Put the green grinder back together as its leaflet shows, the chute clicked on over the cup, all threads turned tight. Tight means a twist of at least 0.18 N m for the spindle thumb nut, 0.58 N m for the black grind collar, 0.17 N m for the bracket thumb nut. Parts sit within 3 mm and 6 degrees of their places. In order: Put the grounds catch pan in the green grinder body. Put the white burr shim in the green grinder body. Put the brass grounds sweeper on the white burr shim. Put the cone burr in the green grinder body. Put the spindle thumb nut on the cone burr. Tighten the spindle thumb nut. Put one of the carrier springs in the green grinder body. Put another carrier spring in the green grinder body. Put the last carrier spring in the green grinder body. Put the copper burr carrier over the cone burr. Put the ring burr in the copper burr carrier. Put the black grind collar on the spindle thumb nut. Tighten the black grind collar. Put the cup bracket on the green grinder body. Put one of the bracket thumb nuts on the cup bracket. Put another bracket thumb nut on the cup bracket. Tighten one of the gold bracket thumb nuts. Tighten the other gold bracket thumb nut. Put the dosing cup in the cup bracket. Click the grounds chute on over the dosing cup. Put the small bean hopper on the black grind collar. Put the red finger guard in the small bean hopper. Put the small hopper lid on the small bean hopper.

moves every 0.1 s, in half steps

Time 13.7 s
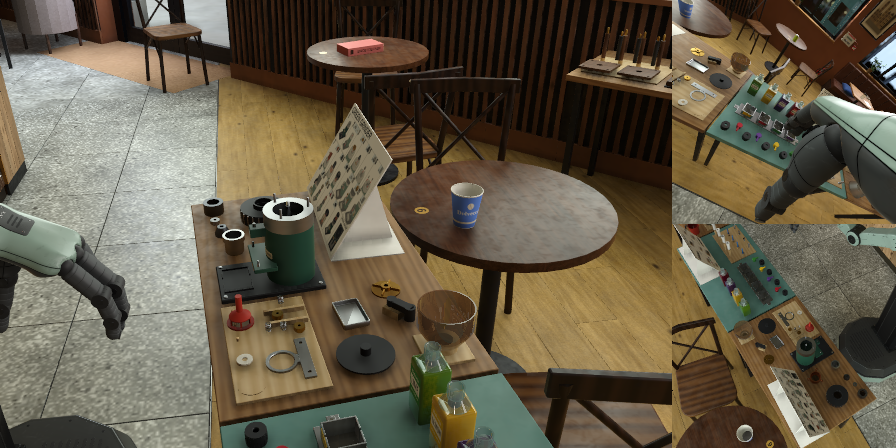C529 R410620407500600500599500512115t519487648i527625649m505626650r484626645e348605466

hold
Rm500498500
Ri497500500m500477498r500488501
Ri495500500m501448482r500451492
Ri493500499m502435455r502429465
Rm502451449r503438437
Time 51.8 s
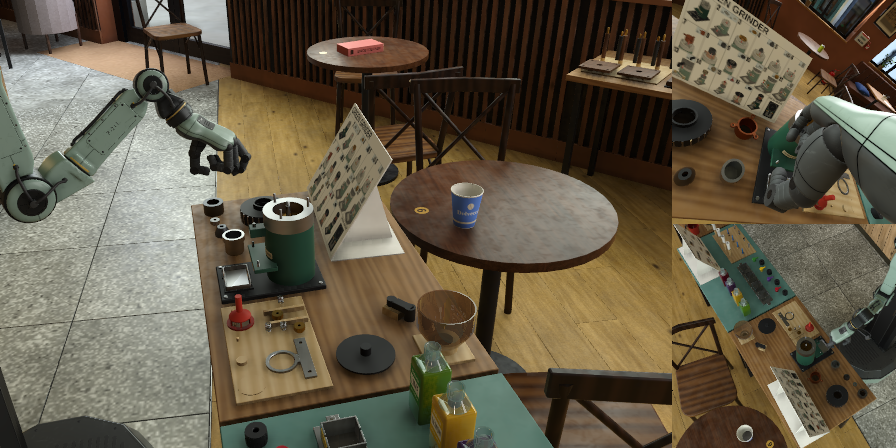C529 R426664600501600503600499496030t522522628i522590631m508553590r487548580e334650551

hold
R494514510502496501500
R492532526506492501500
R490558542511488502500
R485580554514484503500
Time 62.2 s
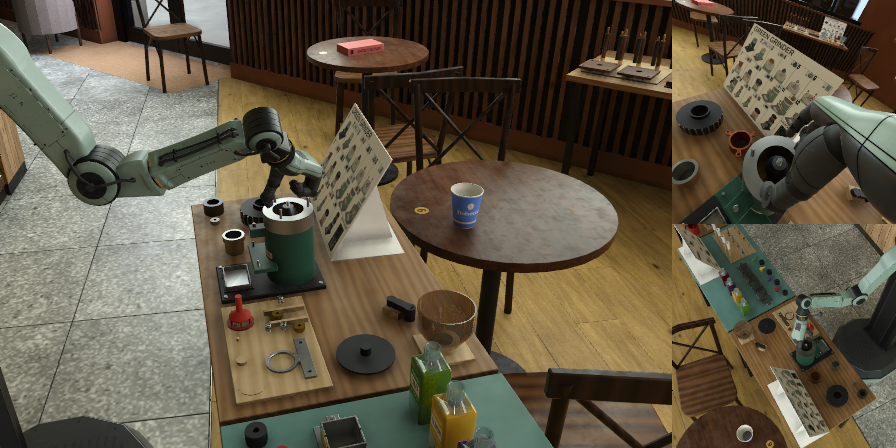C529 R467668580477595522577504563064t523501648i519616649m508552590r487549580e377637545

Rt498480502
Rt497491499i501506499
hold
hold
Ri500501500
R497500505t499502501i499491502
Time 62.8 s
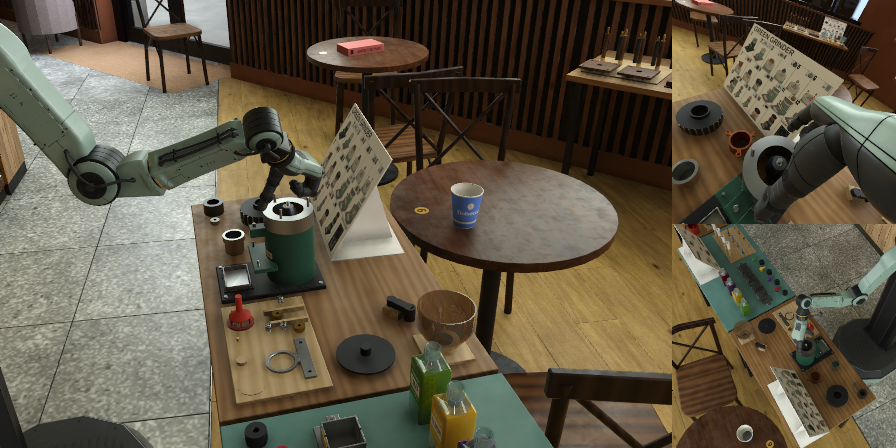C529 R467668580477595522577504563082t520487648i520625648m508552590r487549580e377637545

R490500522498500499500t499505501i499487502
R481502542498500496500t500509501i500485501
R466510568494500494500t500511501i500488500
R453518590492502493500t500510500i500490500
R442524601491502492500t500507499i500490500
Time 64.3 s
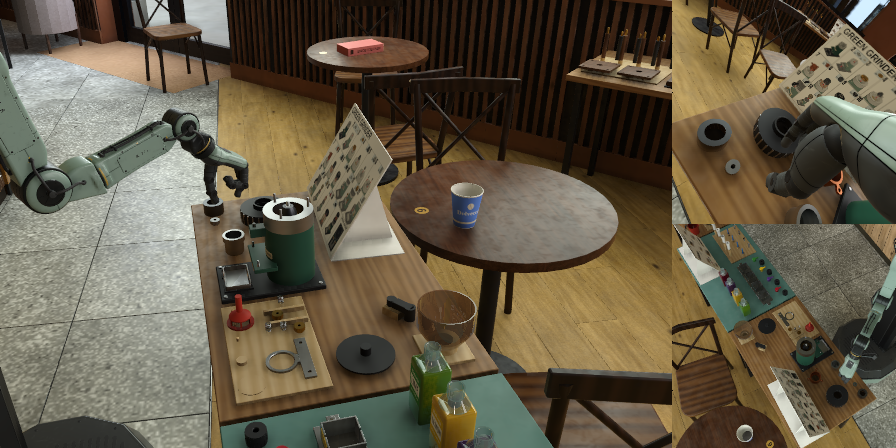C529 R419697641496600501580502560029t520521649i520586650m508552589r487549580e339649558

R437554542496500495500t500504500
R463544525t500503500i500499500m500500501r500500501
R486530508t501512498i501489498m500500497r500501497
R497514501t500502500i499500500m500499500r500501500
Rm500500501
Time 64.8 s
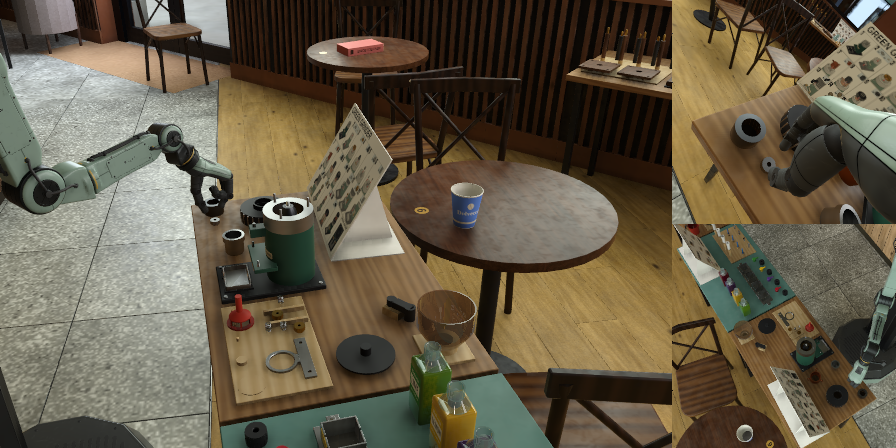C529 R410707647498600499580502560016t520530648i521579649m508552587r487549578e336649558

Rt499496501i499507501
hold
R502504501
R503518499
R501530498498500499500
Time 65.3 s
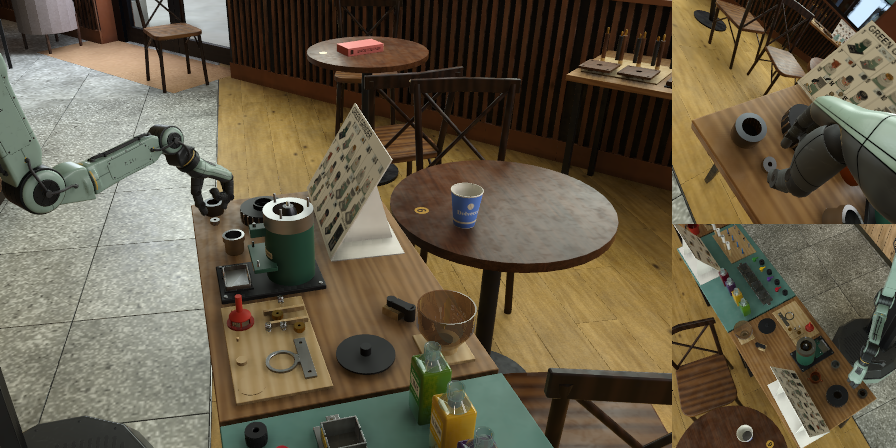C529 R410709647498600499580502560023t520526649i520585650m508552590r487549580e336649558

R501536498
R500536500
R500528500
R500516500
R500506500
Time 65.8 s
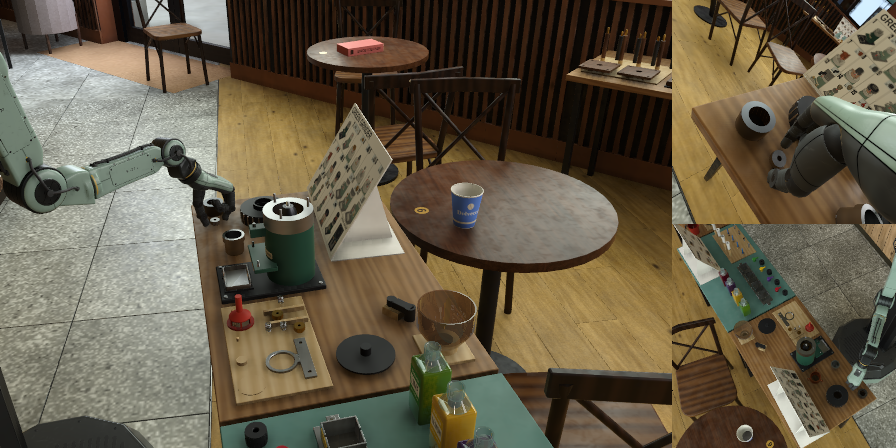C529 R410717647499600498580502560023t520526649i520585650m508552590r487549580e336649559

hold
R498502499
hold
Rt500502500i500498500
Rt500505500i500495500
Rt500505500
Rt500505500i501495500
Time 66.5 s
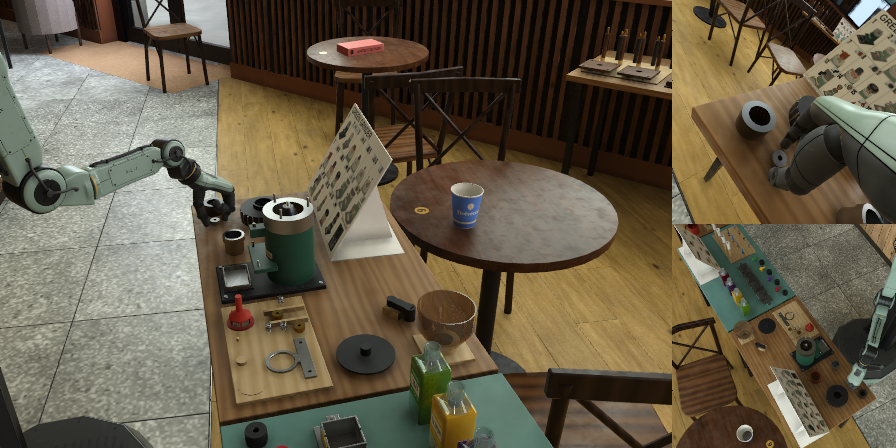C529 R410717647499600499580502560018t520530649i520583650m508552590r487549580e336649559

Rt500504500i501494500
Rt500504500
Ri500494500
Rt499504500i500494500
Rt499499500i500494500
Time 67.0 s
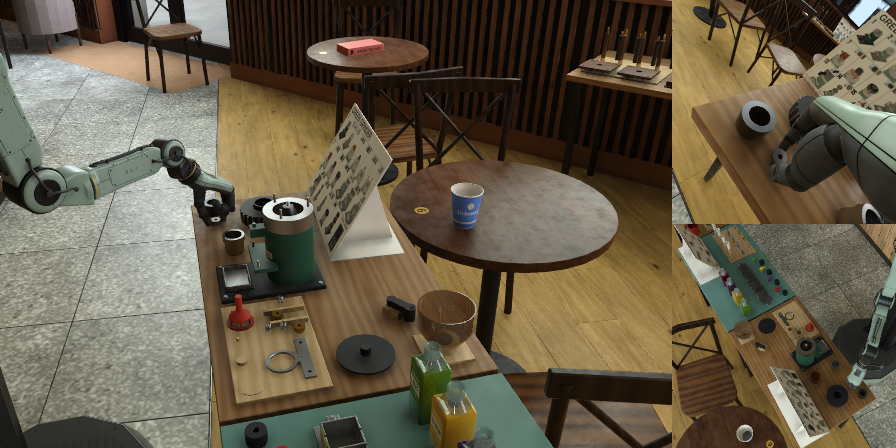C529 R410717647499600499580502560012t520535649i520578651m508552590r487549580e336649559

Rt500503499i501495498
Rt501510497i502489496m500500497r500500497
Rt502518495i502484495m500500496
R500498500t502516496i502487496r500500496
R500488500t502513497i502489497m500500496r500500497
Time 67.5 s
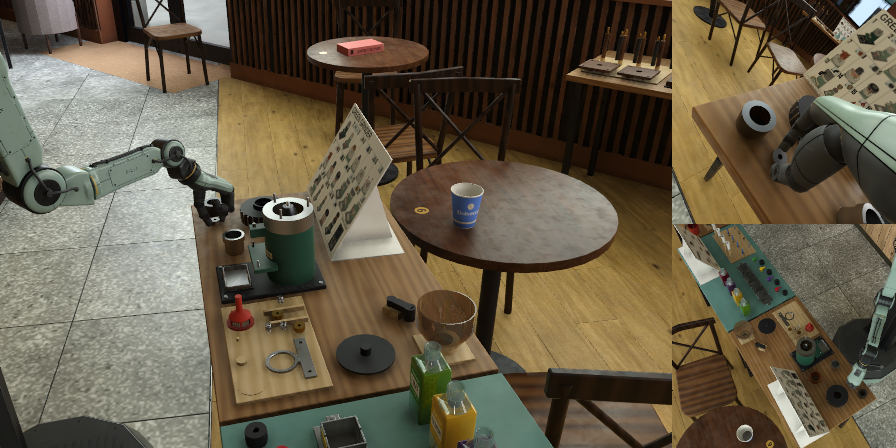C529 R410717646499600498580502560009t519536648i521575650m508553586r487549577e336649559

R504472498t502510497i502490497m500500496r500500497
R513448485t502507498i501494498m500500496r500500497
R526430471m500500496r500500497
R541416452t501508498i500493498m500500496r500501497
R554410439t501510498i501490498r500501497
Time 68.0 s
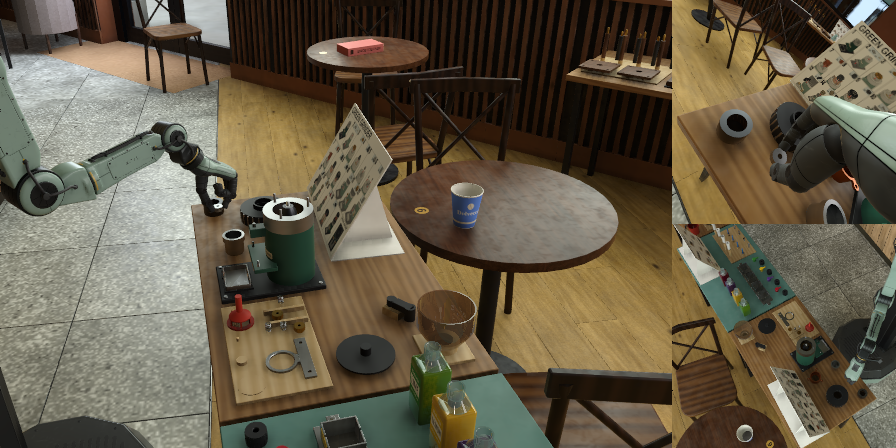C529 R415702640499600499580502560010t520536648i521576650m508553580r487549572e336650556

R559408433499502502500t501511497i501488497m500500497r500501497
R560410431t501513497i502487497m500501497r500501497
R565414427t501515496i502485495
R568420421498502499500t502517496i503484495m500501498r500501498
R571428416
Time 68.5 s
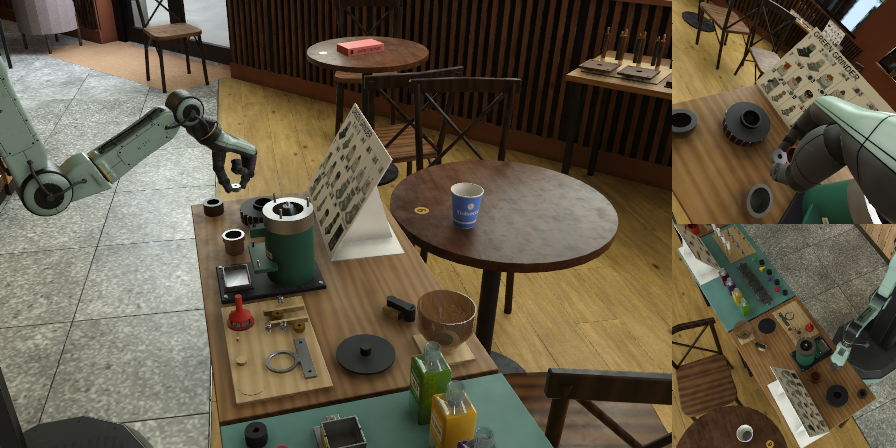C529 R432678621499600499581502559009t520536648i521575650m508554576r487551568e343649556

R575436414t502517495
R578444413497502501500
R580452410
R582460406500504500500
R581468408
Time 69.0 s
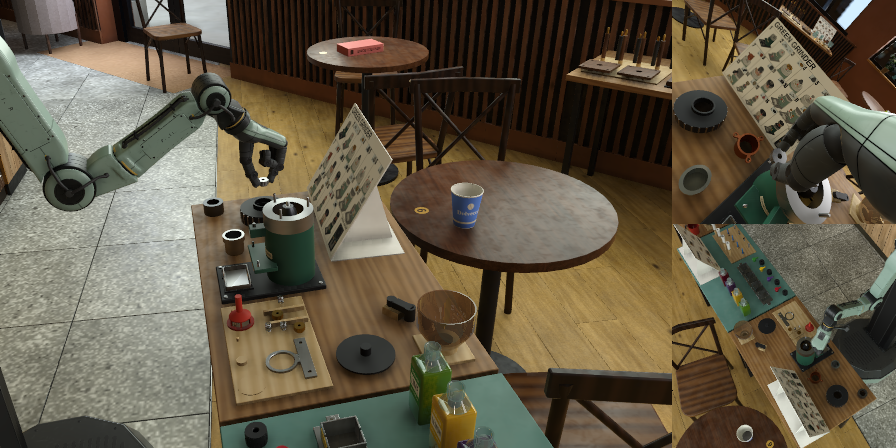C529 R453664596499600499582502557009t520536648i521576650m508554576r487551567e359645554

R575478414498502499500
R562488427
R537504456
R514516483
R502514497
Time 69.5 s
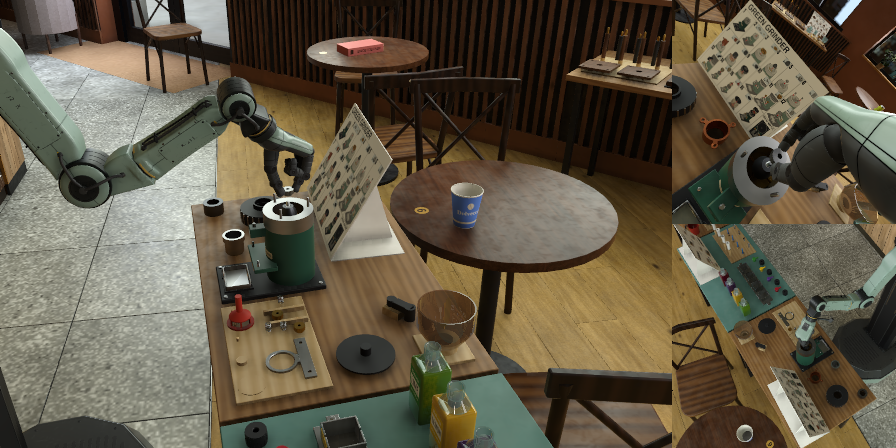C529 R467662580498600499582502557009t519536648i521576650m508554576r487551567e369641550

Rt503511497i501489497r500501500
Rt502506498i500494498
hold
hold
R498504499500502500500
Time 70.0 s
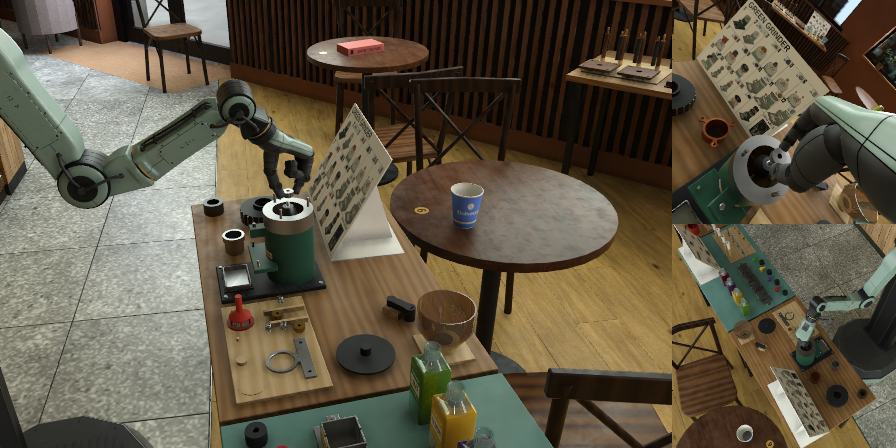C529 R467663580499600498583502556010t521536648i521576650m508554576r487552567e368641550

R497510498
R497514498
R498514499
R500514500
R500512500500504500500
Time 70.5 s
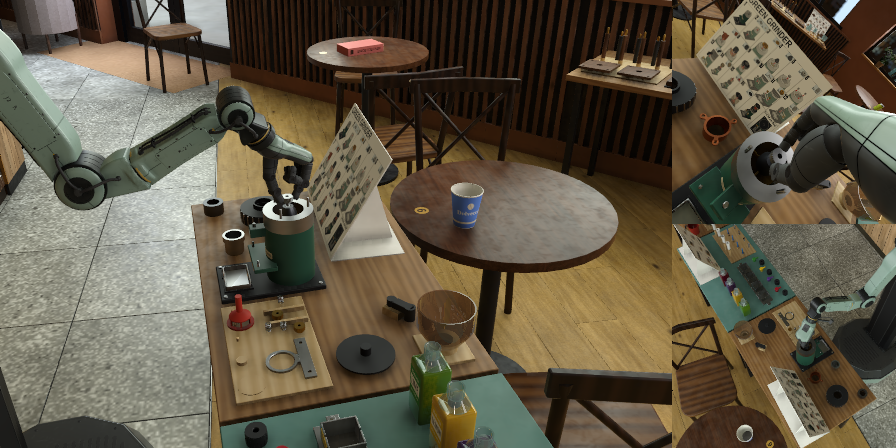C529 R467667580499600498583502556010t521536648i521576650m508554576r487552567e366642550

R500508500500522500500
R500502500498538499500
R497500501498544499500t501508499i501493499
R499500502500542500500t502510498i501491498
R500500500500526500500t503512497i502489497
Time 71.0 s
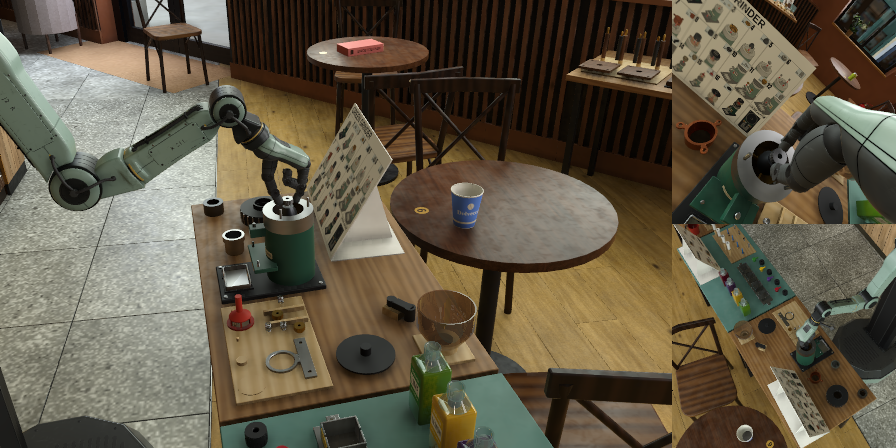C529 R466668580498600499596502527010t519536648i521576650m508554575r487552567e362644552

Rt503514496i502488496
Rt503515496i502486496
R499500502t503510498i501492498
Rt501505499i500496499
Rt500501500i500499500
Rt500499500i501500500
Ri500500499
Rt501499500i500500499
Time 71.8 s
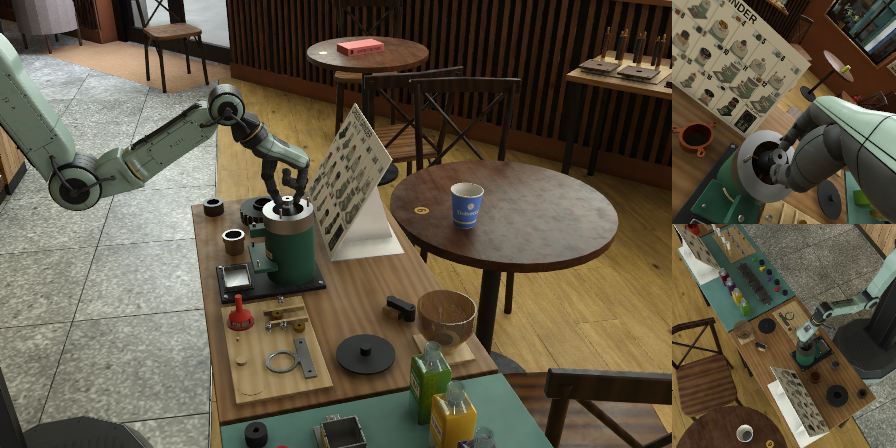C529 R466668580498600499597502524012t519534648i521577650m508554575r487552567e362644552

Ri500501500
Rt501497500i500503500
Rt500493500i499507501m500500502r500498504
Rt500494500i499506500m500498508r500498506
Rm500499510r500499506
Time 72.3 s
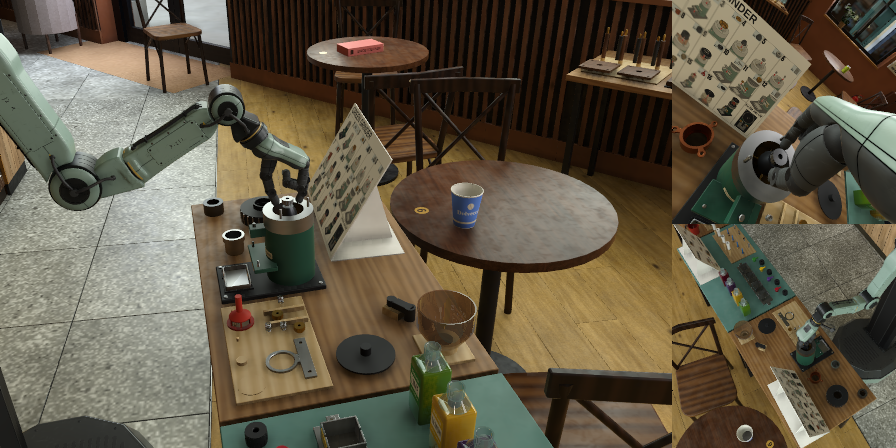C529 R466668580498600499597502524021t519528649i520583650m508553580r487550571e362644552

Rt500499500m500498509r500499507
Rm500500506r500499506
Rm500500503r500498505
R498500499m500501503r500499503
R494498499
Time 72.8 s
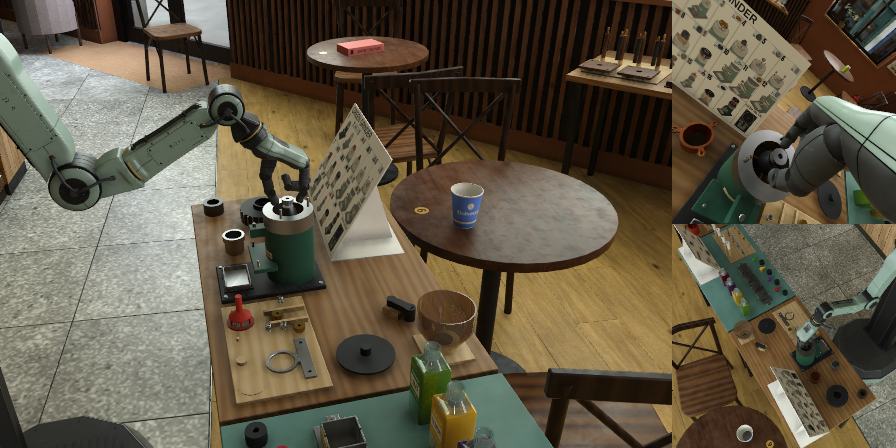C529 R466668580498600499597502524022t519527648i520584650m508552588r487548579e362644552

R487498499
R482498495
R483498477
R480500466
R463502472
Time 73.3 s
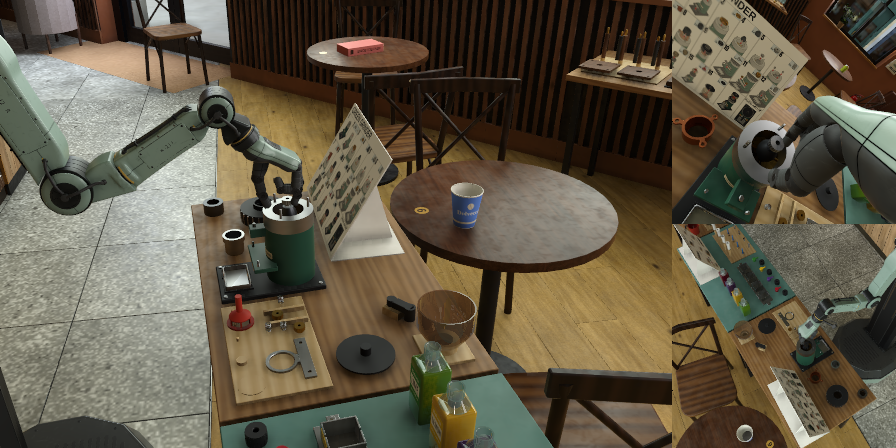C529 R461667575499600499597502523024t519527648i519589650m508553589r487548579e358645551

R451502493i500494499
R460502525i501493499
R480500551i501493500
R514502552
R543504529i499502501
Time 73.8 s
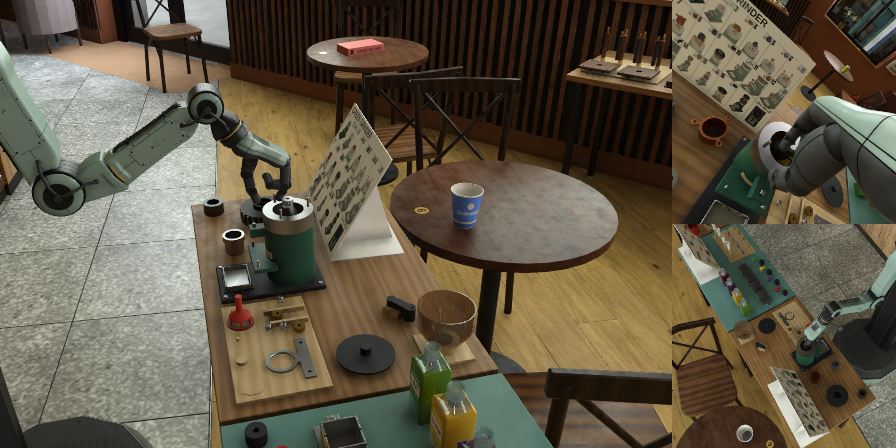C529 R457668582498600498597502524018t519527649i521577649m508553589r487548579e353647552

R548502497i499505501
R538500471i498511501
R517500450i497513502
R497500438i496512501
R468502456i497500500
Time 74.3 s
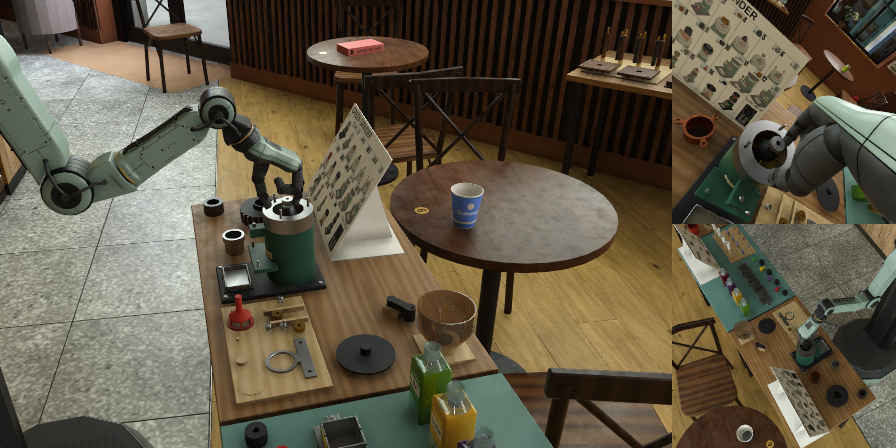C529 R462668574498600499597502524024t519528649i519590651m508553589r487548579e358645551

R450500490i499497499
R460500530i500496499
R484500553i500495499
R518502554i500498500
R544504532
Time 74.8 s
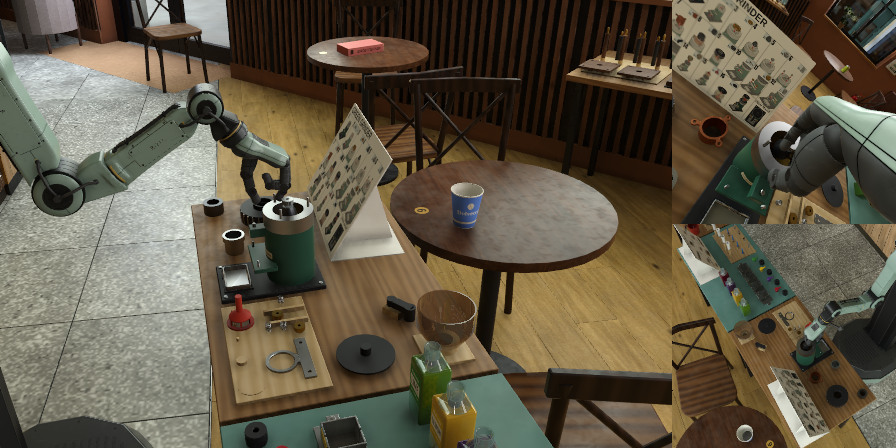C529 R457668582498600498597502523018t519527649i521577648m508553589r487548579e353647552

R549504498i499505501
R540500470i498510502
R517500450i497512502
R496500440i496507501
R467502460
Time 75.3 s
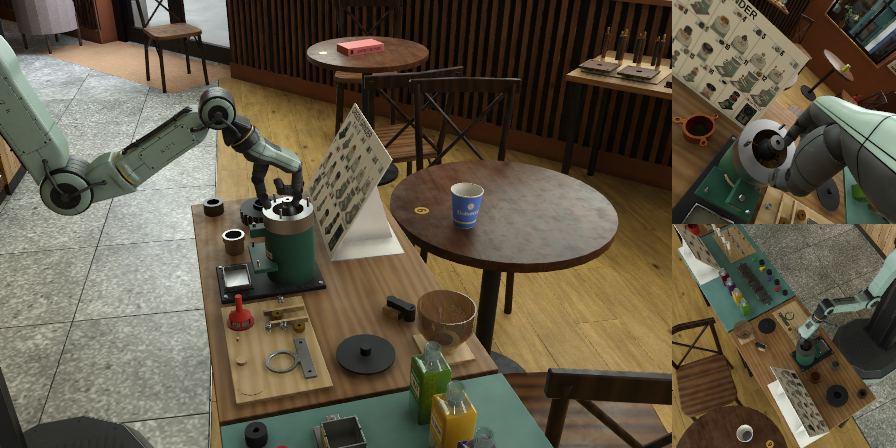C529 R461668574498600499597502524024t519528649i519590651m508553589r487548579e358645551

R451500493i500496500
R462500531i500495499
R485500551i500494499
R518502549i500498499
R544504532i499502500
